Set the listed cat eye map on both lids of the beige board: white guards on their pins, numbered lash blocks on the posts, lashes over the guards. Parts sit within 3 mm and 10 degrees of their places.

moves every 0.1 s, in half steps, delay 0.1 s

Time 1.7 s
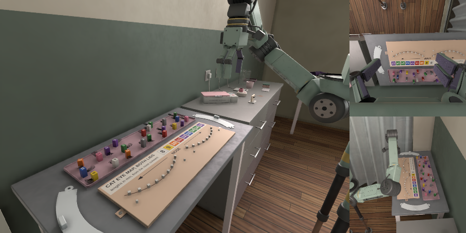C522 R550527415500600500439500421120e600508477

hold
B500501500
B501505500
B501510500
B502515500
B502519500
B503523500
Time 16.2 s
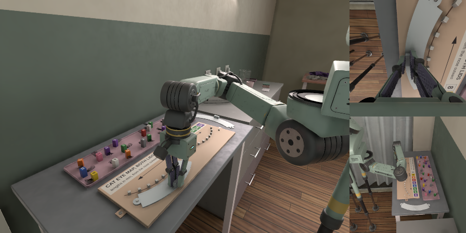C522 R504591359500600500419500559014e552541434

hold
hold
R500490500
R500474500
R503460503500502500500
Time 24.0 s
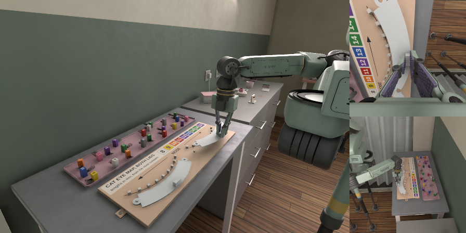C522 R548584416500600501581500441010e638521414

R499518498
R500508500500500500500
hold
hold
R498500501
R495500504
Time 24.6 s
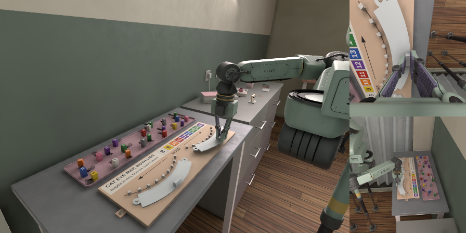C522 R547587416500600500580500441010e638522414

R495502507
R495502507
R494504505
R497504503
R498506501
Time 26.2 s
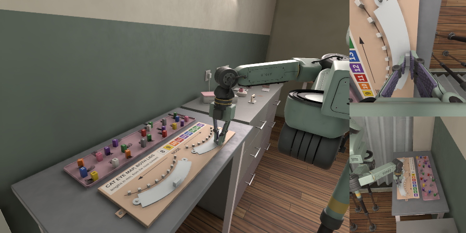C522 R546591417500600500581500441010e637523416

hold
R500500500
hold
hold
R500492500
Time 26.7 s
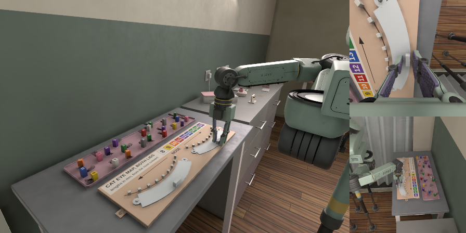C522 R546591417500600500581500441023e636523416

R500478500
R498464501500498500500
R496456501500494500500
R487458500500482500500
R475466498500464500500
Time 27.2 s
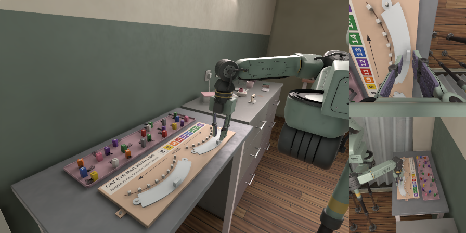C522 R545583417500600500584500445023e636521415

R457478499500440500500e456518541
R442492499500420500500
R432500499500406500500
R428500497500400500500
R431500498500400500500
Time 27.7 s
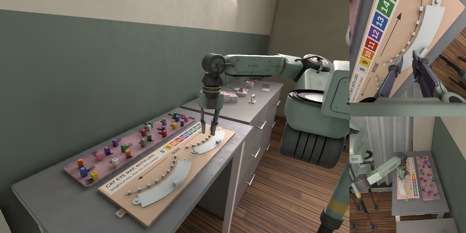C522 R531580417500600500599500512023e620526427

R431500498500402500500
R431500498501400502500
R431500498501400502500
R431500498501400502500
R428502497500400500500e424508518
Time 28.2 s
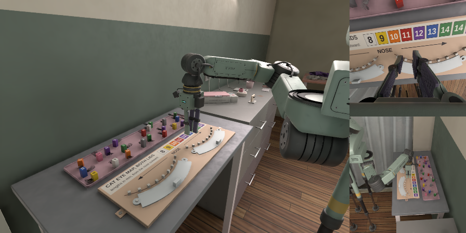C522 R513580416500600500555500584023e600533436

R429502499500400500500e428494510
R432500499501400502500
R432498496501400502500
R432500496501402502500e434500502
R431500498500400500500e435488497
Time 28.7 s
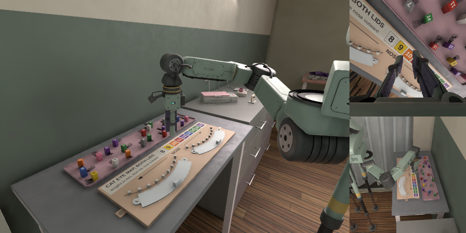C522 R495580415500600500470500596023e581534438

R429500499500400500500e432498496
R429500499498400501500
R431500498500400503500
R431500498501400502500e434504489
R431500498501400502500e436484482
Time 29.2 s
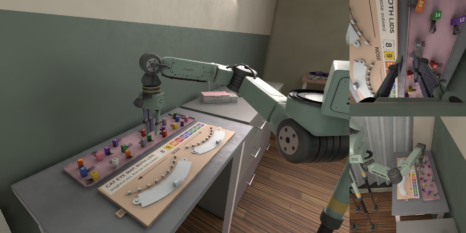C522 R477580415500600499407501538023e563535437

R431500498501400502500e438488481
R431500498501400502500
R432500499501402502500
R431500498500400500500
R431500498500400500500
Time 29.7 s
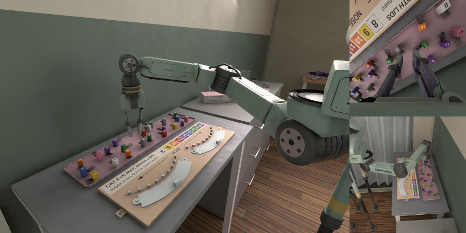C522 R458580414501600500416500445023e546535431

R432500496501402502500
R436502498501408502500
R448504499501422502500
R462508501501446502500
R476510499500466503500
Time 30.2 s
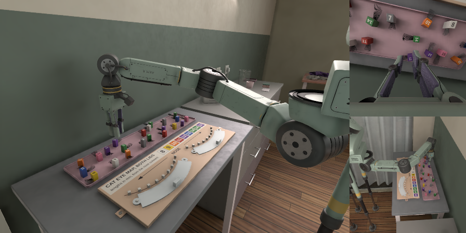C522 R445581414501600500465500406023e533537424

R489512499500482500500
R497510500
R500506500
hold
hold
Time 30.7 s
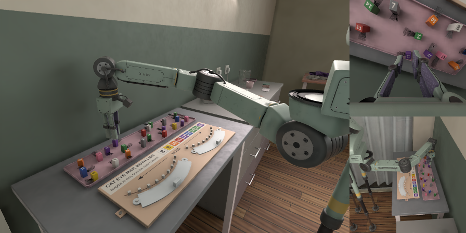C522 R444583414501600500472500404023e531538423

hold
R497514500500504500500
R496524498500508500500
R496530498500508500500
R497522497
R499516498498502501500
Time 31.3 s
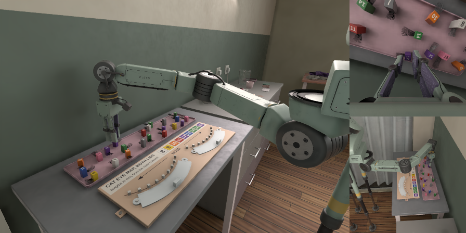C522 R443587413501600500468500405023e531541424

R500512500
R501506502500502500500
R500502500
hold
hold
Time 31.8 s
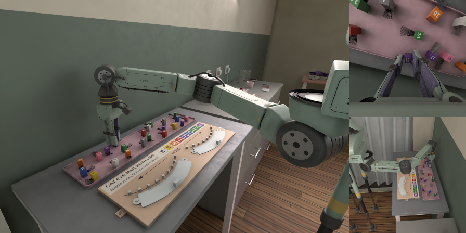C522 R443589413500600500467500406023e531541424

R500500500500500500485
hold
hold
hold
hold
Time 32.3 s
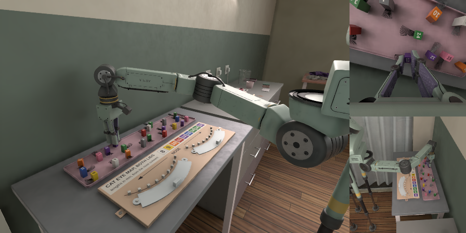C522 R443589413500600500467500406015e531541424

hold
hold
hold
R500496500
R500482500
R502464499
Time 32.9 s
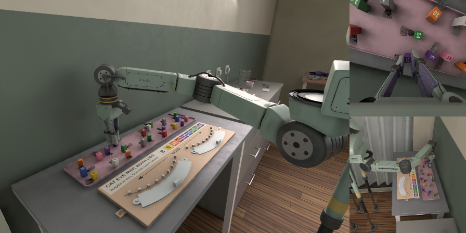C522 R443587413500600500467500406014e531541424

R506450501
R512446505500504500500
R531454513500512500500
R556466521500520500500
R586480533500530500500e588470541
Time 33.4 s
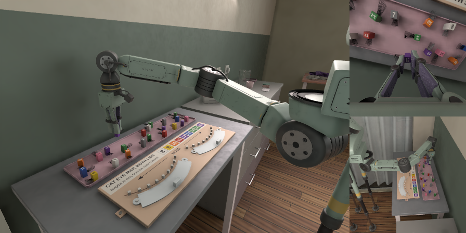C522 R449576416500600500460500408014e537535426

R607494539500538500500e609470545
R621500543499544498500
R621502543499544498500
R621500543499544498500
R622500545499544498500
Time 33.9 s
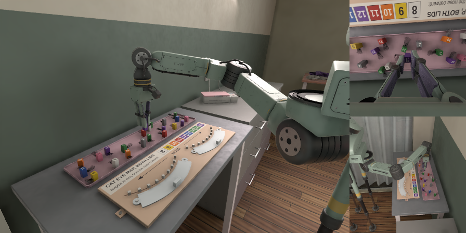C522 R478575426499600501430500429014e567530436

R621500543499542498500
R618502543499542498500
R620500541499542498500
R622500545499544498500
R622500545499544498500
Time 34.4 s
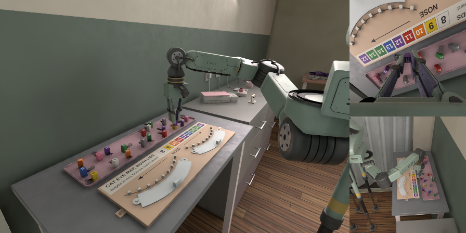C522 R509575437499600500409500459014e598531436

R618502543499542498500
R618500543499542498500
R615500542499542498500
R600508537499536498500
R580518528500528500500
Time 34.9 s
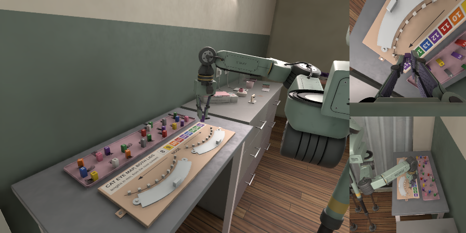C522 R538576448499600500400499494014e624532427

R551526518502518499500
R529528510502510499500
R511526504
R504522502500502500500
hold
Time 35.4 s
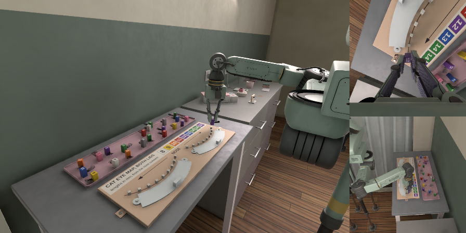C522 R545582450500600500400500504014e631536424

hold
hold
R498500501
R497502503
R497504503
R497504503
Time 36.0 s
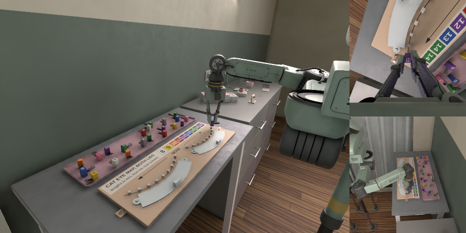C522 R545583451500600500400500504014e630536425

R497506503
R498508501
R500512500
R500512500
R500512500
